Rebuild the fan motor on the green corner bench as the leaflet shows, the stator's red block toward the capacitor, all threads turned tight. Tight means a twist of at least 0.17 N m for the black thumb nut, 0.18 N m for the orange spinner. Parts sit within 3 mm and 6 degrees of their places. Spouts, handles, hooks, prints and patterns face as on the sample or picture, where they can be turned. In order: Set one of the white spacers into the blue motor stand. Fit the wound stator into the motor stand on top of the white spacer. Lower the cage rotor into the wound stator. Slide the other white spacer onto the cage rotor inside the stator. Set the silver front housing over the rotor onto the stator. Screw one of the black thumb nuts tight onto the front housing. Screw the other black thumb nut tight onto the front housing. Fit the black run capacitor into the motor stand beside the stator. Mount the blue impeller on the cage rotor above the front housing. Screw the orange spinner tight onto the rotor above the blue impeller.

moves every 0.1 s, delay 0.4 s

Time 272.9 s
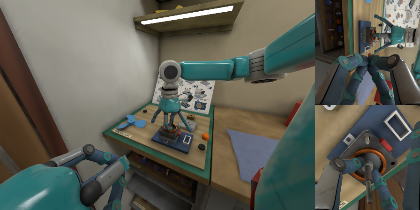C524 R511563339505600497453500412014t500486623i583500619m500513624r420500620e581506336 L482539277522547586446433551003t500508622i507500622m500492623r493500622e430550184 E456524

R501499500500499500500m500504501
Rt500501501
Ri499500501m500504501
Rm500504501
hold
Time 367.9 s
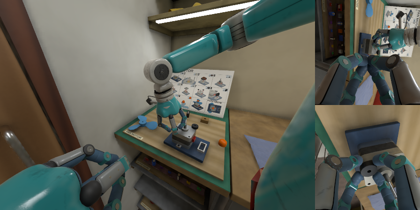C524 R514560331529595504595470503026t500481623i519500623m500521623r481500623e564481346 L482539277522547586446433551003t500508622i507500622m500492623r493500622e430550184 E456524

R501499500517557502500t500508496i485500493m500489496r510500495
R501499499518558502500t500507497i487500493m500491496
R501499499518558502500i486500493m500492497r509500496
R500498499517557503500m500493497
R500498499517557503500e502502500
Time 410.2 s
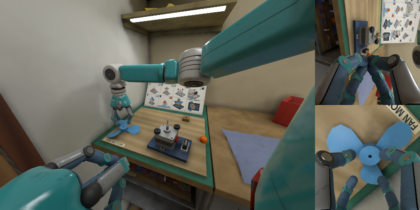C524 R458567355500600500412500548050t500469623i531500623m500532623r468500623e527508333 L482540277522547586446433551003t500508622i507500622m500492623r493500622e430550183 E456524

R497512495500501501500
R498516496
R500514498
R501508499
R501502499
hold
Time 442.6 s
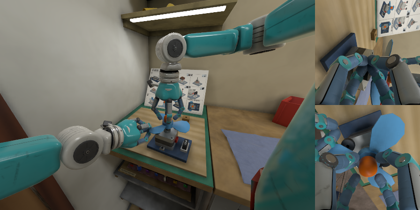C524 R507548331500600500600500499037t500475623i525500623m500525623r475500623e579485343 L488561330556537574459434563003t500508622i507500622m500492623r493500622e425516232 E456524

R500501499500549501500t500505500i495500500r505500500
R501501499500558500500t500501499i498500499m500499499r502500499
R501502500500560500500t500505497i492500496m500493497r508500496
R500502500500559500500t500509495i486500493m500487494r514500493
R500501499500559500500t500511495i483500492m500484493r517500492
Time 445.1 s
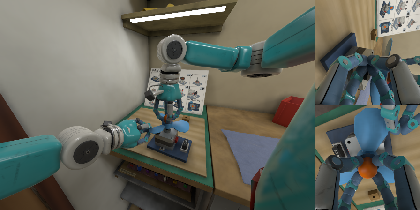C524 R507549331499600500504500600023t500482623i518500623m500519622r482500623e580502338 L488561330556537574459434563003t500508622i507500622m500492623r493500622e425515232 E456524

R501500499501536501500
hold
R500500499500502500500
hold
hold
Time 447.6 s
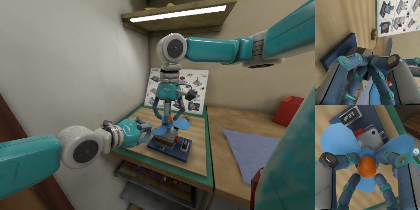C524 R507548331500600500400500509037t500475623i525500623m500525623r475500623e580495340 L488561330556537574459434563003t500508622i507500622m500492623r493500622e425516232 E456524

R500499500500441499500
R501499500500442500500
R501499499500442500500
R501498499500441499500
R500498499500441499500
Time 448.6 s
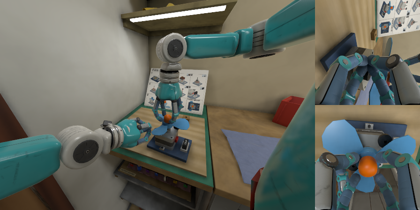C524 R507548331500600500548500412037t500475623i525500623m500525623r475500623e579488342 L488561330556537574459434563003t500508622i507500622m500492623r493500622e425516231 E456524

R501499499500466500500
R501499499500487500500
hold
hold
R500499500500501500500t500504500i496500500m500497500r504500500
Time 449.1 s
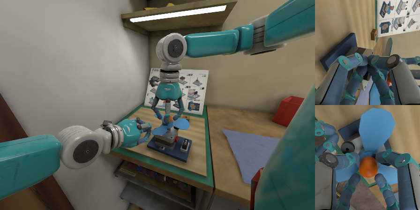C524 R507548331500600500600500494037t500475623i525500623m500525623r475500623e579485342 L488561330556537574459434563003t500508622i507500622m500492623r493500622e425516231 E456524

R501499500500503500500i495500500m500496500r505500500
R501499500500508500500t500505500i495500500r505500500
R501499499501516500500t500505500i495500500m500496500r505500500
R500499499501533500500t500504500i495500500m500496500r505500500
R500500499500549500500t500505500i494500500m500496500r505500500
R500501500500557500500t500502499i496500498m500498499r503500498
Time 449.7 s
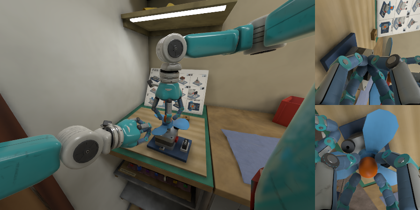C524 R507548331500600500600500499035t500477623i524500623m500524623r476500623e579485343 L488561330556537574459434563003t500508622i507500622m500492623r493500622e425516231 E456524

R501502500500559501500t500506497i490500495m500492496r509500495
R501502499501560501500t500510495i484500492m500486493r516500492
R501501499501560500500t500511495i483500492m500484493r517500492
R501500500500560500500i483500492m500485493
R501500500500560501500t500510495
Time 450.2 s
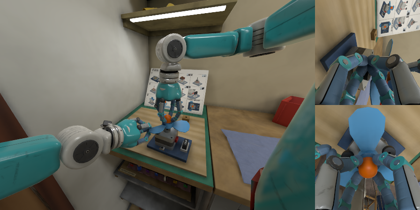C524 R507548331500600500577500436026t500482624i519500624m500521623r481500624e579487342 L488561330556537574459434563003t500508622i507500622m500492623r493500622e425516232 E456524

R501500499500559501500
R500500499500559501500
R500500499501559500500
R500500500501560500500
R500500500500560501500
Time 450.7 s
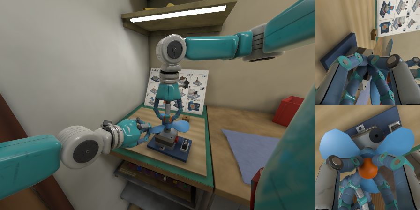C524 R507549331500600500478500403024t500483623i518500623m500519622r482500623e580491342 L488561330556537574459434563003t500508622i507500622m500492623r493500622e425516232 E456524

R501500500500560501500
R501500500501559501500
R500500500501559501500
R500500499501560501500e500507498
R500500500500560501500
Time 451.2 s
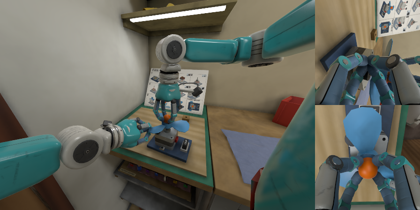C524 R507549331500600500403500475024t500483623i518500623m500519622r482500623e580495341 L488561330556537574459434563003t500508622i507500622m500492623r493500622e425516232 E456524

R500500500500559501500
R500500500501560500500
R500500500501560500500
R501500500501559501500
R501500500501559501500
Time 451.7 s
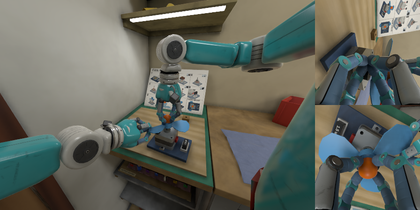C524 R507549331500600500434500575024t500483622i518500623m500519622r482500623e580499339 L488561330556537574459434563003t500508622i507500622m500492623r493500622e425516232 E456524

R501500500501560501500
R501500500500560501500
R501500500500556500500
R501500500501535500500
R500500500501513500500
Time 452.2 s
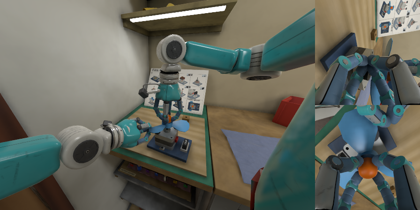C524 R507549331500600500536500593024t500483622i518500623m500519622r482500623e580505337 L488561330556537574459434563003t500508622i507500622m500492623r493500622e425516232 E456524

R501500499
hold
hold
hold
R501499499500498500500t500508496i487500494m500489495r512500494
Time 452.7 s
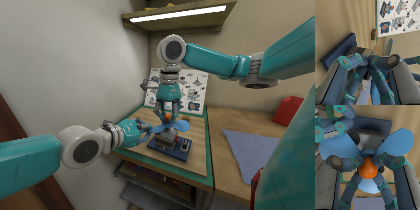C524 R507549331500600500590500543024t500483622i518500623m500519622r482500623e579510335 L488561330556537574459434563003t500508622i507500622m500492623r493500622e425516232 E456524

R501498500500496500500t500503499i495500499m500496499r504500499
R500498500500488500500t500499500i501500500m500501500r499500500
R500497499500478500500t500498500i502500500m500502500r498500500
R501497499500462499500t500497500i503500500m500503500r497500500
R501498500500449499500t500496500i504500500m500504500r496500500
R500498500499443500500t500495500i505500500m500504500r496500500
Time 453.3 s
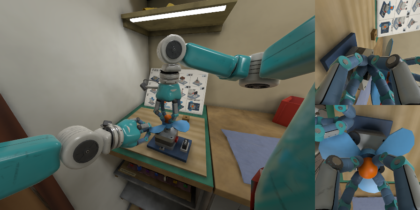C524 R507549331500600500590500544024t500482622i518500623m500520622r481500623e579510335 L488561330556537574459434563003t500508622i507500622m500492623r493500622e425516232 E456524

R500499499499442499500m500502500
R500499499500441499500r498500500
R500499499500441500500
R501498500499442500500t500499500r499500500
R501499500499442499500
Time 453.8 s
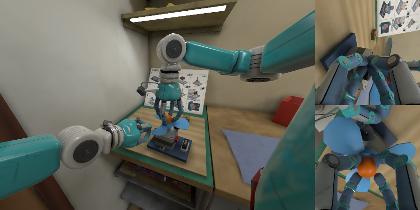C524 R507548331500600500536500593034t500477623i523500624m500524623r477500623e580505337 L488561330556537574459434563003t500508622i507500622m500492623r493500622e425516232 E456524

R501499500500441499500
R500498499500441500500
R500498499499441499500
R500499499499442499500
R501499499500442499500
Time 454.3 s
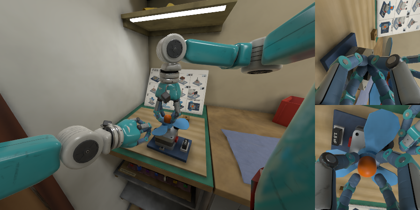C524 R507548331500600500435500576037t500475623i526500624m500525623r475500623e580499339 L488561330556537574459434563003t500508622i507500622m500492623r493500622e425516232 E456524

R501499499500441500500
R501498500500441500500
R500498500500442499500
R500499499499441499500
R500499499499441499500
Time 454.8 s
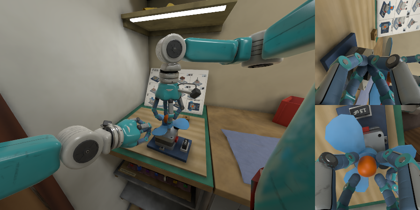C524 R507548331500600500402500479037t500474623i526500624m500525623r475500623e580494341 L488561330556537574459434563003t500508622i507500622m500492623r493500622e425516231 E456524

R501499500500442500500
R501499500500442500500
R501498499500441499500
R500498499500441499500
R500499499499442500500
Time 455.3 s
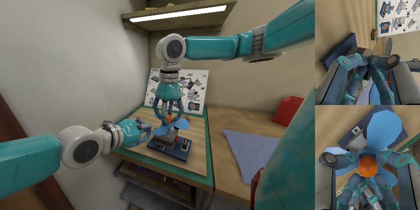C524 R507548331500600500474500404037t500474623i526500624m500525623r475500623e579490342 L488561330556537574459434563003t500508622i507500622m500492623r493500622e425516231 E456524

R501499500499442500500
R501499500500441499500
R500499499500445499500
R500498499500465500500
hold
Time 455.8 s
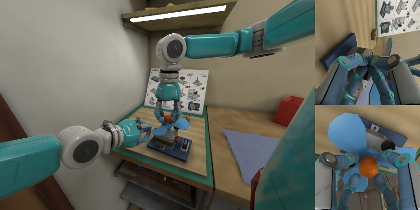C524 R507548331500600500572500431037t500474623i526500624m500525623r475500623e579487342 L488561330556537574459434563003t500508622i507500622m500492623r493500622e425516232 E456524

R501499499500498500500
hold
Rt500504500i495500499m500497500r504500500
R501499499500501500500i494500499r505500500
R501499499500503500500t500504500i494500500m500496501r505500500
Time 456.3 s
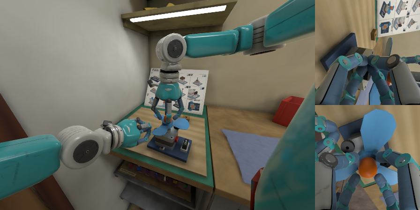C524 R507548331500600501600500498037t500474623i526500624m500525623r475500623e579485343 L488561330556537574459434563003t500508622i507500622m500492623r493500622e425516231 E456524

R501498499500508500500t500504500i495500500m500496500r505500500
R500498499500516500500t500504500i496500500m500496500r505500500
R500500499500533501500t500504500i495500500m500495500r505500500
R501501499500549501500t500504500i499500499m500500501r500500499
R501501499500557500500t500504498i492500496m500493497r508500496
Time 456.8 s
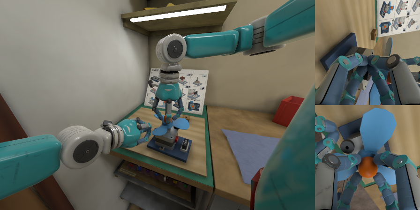C524 R507548331500600500600500495030t500478623i521500623m500522623r479500623e579486343 L488561330556537574459434563003t500508622i507500622m500492623r493500622e425516232 E456524

R501502499500559500500t500509495i485500492m500486493r515500492
R501502499500560500500t500513493i479500489m500480489r521500489
R501501499501560500500r520500490
R501501499501559500500
R500500499500555501500m500482491
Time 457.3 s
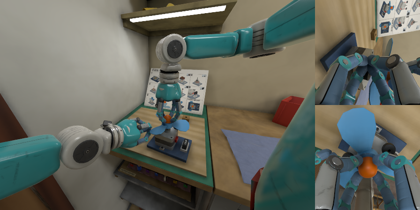C524 R507549331500600500568500427025t500482623i519500623m500520623r481500623e579487342 L488561330556537574459434563003t500508622i507500622m500492623r493500622e425516232 E456524

R501500500500535500500
R501500500500513500500
hold
R500500499500500500500
hold
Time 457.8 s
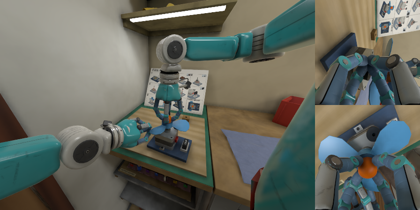C524 R507549331500600500472500404023t500482622i518500622m500519622r482500622e580491341 L488561330556537574459434563003t500508622i507500622m500492623r493500622e425516232 E456524

hold
R501500499500505500500
R501500499500514500500
R501500499500532500500
R501500500500549500500
R501500500501558500500
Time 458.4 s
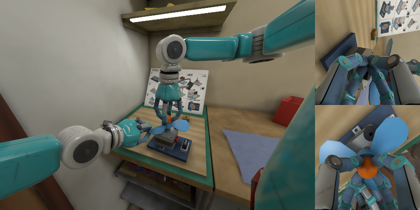C524 R507549331500600500467500406023t500482622i518500622m500519622r482500622e580491341 L488561330556537574459434563003t500508622i507500622m500492623r493500622e425516232 E456524

R500500499501560500500
R500500499501561501500
R501500500501561501500
R501500500500560501500e501507497
R500500499500556500500
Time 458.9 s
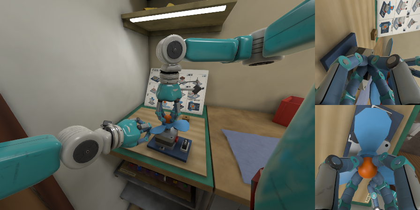C524 R507549331500600500416500446023t500482622i518500622m500519622r482500622e580494341 L488561330556537574459434563003t500508622i507500622m500492623r493500622e425516232 E456524

R500500499500536500500
R501500499500514500500
R501500500
hold
R500500500500500500500
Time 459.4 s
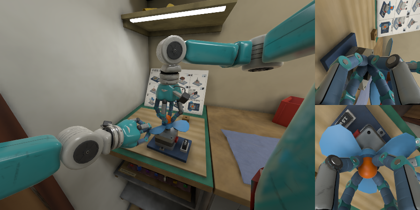C524 R507549331500600500409500541023t500482622i518500622m500519622r482500622e580498340 L488561330556537574459434563003t500508622i507500622m500492623r493500622e425515232 E456524

R501500499500505500500
R501500499501513500500i481500491r519500491
R501500499501529500500
R500500499500544501500
R500500500500552501500
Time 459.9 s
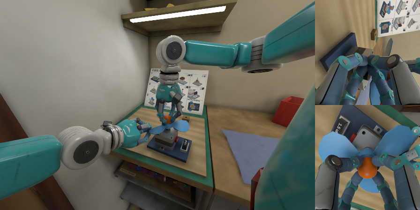C524 R507549331500600499420500561023t500482622i518500622m500519622r482500622e580499339 L488561330556537574459434563003t500508622i507500622m500492623r493500622e425515232 E456524

R501500500501554500500
R501500500501554500500
R501500499501554500500
R501500500500555500500e500509497
R501500500500554501500
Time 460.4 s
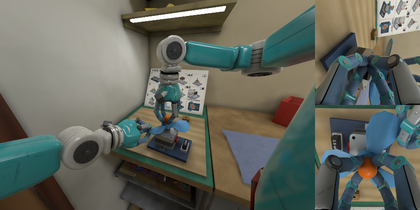C524 R507549331500600500469500595023t500482622i518500623m500519622r482500623e580502338 L488561330556537574459434563003t500508622i507500622m500492623r493500622e425515232 E456524

R501500500501554500500
R501500499501551500500
R501500499501533500500
R501500500
R501500500500503500500
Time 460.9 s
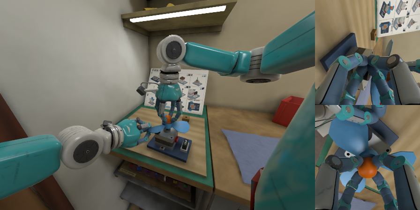C524 R507549331500600499555501584023t500482622i518500623m500519622r482500623e580507337 L488561330556537574459434563003t500508622i507500622m500492623r493500622e425516232 E456524

hold
Rt500510495i486500493m500486493r515500493
R501499500500499500500t500503498i495500498m500495498r505500498
R501499499500497500500t500499500i501500500m500501500r499500500
R501498500500489500500t500498500i502500500m500502500r498500500
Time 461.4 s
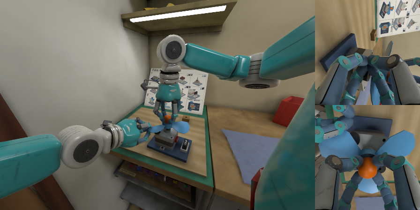C524 R507549331500600500592500540023t500482622i518500623m500519622r481500623e579510335 L488561330555537574459434563003t500508622i507500622m500492623r493500622e425515232 E456524

R501498500500478500500t500497500i503500500m500503500r497500500
R501498499500464500500t500496500i504500500m500504500r496500500
R500498499500452500500m500503500
R500498500500445500500i503500500r497500500
R500499500500444499500t500498500i502500500m500501500r498500500
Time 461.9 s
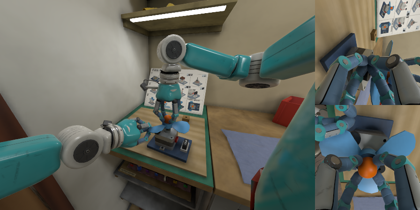C524 R507549331500600499588500547027t500480623i520500623m500521623r480500623e579510335 L488561330556537574459434563003t500508622i507500622m500492623r493500622e425516232 E456524

R501499499500444499500i502500500m500501500
R500498499499444500500
R500498500499444500500m500501500
R501499500499444500500
R501499499500444500500
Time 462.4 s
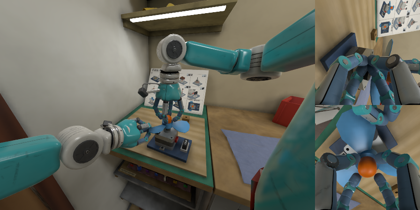C524 R507549331500600500522500597034t500476623i524500623m500524623r476500623e580504338 L488561330556537574459434563003t500508622i507500622m500492623r493500622e425516232 E456524

R500498499500447500500
R500499499500467499500
R501499500500488500500
hold
R501498499500500500500
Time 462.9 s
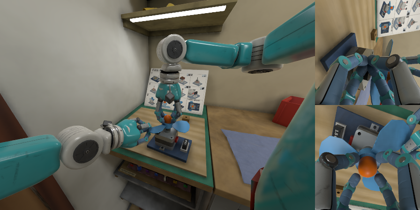C524 R507549331500600500428500569037t500475623i525500623m500525623r475500623e580499339 L488561330556537574459434563003t500508622i507500622m500492623r493500622e425516232 E456524

hold
hold
R500499500500501500500t500503500i496500500m500497500r504500500
R500499500500503500500t500504500i495500500m500496500r505500500
R500499499500508500500i495500500r505500500
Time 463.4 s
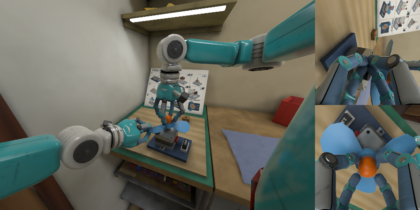C524 R507549331500600500411500545037t500475623i525500623m500525623r475500623e580497340 L488561330556537574459434563003t500508622i507500622m500492623r493500622e425516232 E456524

R500499499500515500500t500504500i495500500m500496500r505500500
R501500499500527500500t500504501i495500500m500496501r505500500
R501500499501538500500t500502501i495500500m500496501r503500500
R501501499501544500500t500498500i500500499m500495500r500500499
R500502499501542501500t500504498i493500497m500494497r507500497
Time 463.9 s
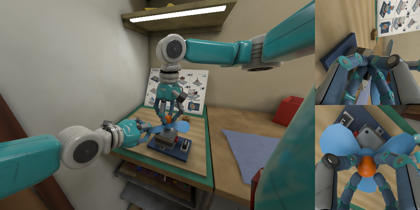C524 R507549331500600500412500548031t500478623i522500623m500523623r478500623e580498340 L488561330556537574459434563003t500508622i507500622m500492623r493500622e425516232 E456524

R501501500500527501500t500510495i487500493m500488493r515500493
R501500499500510500500t500516492i481500490m500483490r521500489 L501499499
Rt500515493i480500490m500483491r521500489
hold
R501499499500501500500
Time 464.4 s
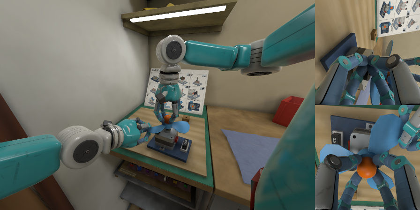C524 R507549331500600500455500589027t500479624i520500624m500519624r480500624e580501339 L488561330556537574459434563003t500508622i507500622m500492623r493500622e425516232 E456524

R501499499500506500500i481499491r520499490
R501499499500514500500i481499491r520499490
R501499499500528501500
R501499499501540501500
R501499499501546500500
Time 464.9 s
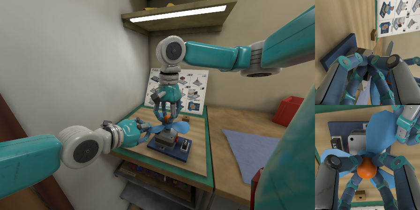C524 R507549331500600500470500595023t500481623i518500623m500517622r482500623e580502338 L488561330555537574459434563003t500508622i507500622m500492623r493500622e425515232 E456524

R500499499501545500500i481499491r520499490
R500499499500530501500i481499491r520499490
Ri482498491m499484492r520498490
Ri482498491m499484492r520498490
R500499499501502500500i482498491m499484492r520498490
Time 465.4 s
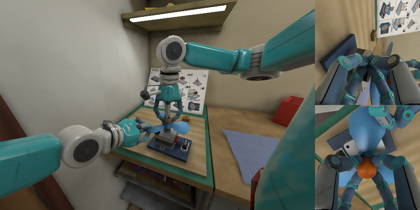C524 R507549331500600500523500597023t500481623i518500623m500517622r482500623e580505337 L488561330555537575459434563003t500508622i507500622m500492623r493500622e425515232 E456524

Ri482498491m499484492r520498490
Ri482498491m499484492r520498490
R500499499500500500500i482498491m499484492r520498490
R500498499500490500500i482498491m499484492r520498490
R500497499500482500500i482498491m499484492r520498490 L501499496
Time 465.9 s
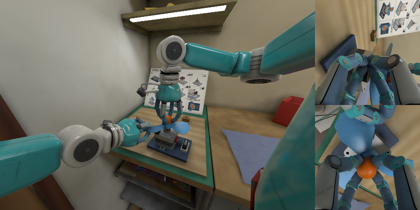C524 R507549331500600500546500589023t500481623i518500623m500517622r482500623e580506336 L488560330555537575459434563003t500508622i507500622m500492623r493500622e425515232 E456524

R500496499500487500500i482497490m499484491r520498490 L497497495
Ri481497490m499484491r520497490 L491495494500500500500
R501497499i481497490m499484491r520497490 L484491488
Ri481497490m499483491r520497490 L480487481
Ri481497490m499483491r520497490 L479485477
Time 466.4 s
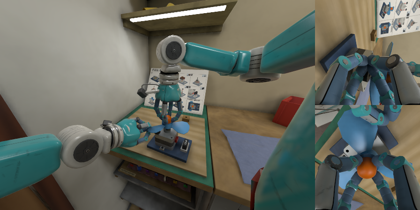C524 R507549331500600500533500594023t500481623i518500623m500517622r482500623e579506337 L488561330555537574459434563003t500508622i507500622m500492623r493500622e425515232 E456524

Ri481497490m499483491r520497490 L481486478
Rt500515492i481497490m499483491r520497490 L487490483
Ri481497490m499484491r520497490 L492493489
Ri481497490m499484491r520497490 L496495495
Ri481497491m499484492r520497490
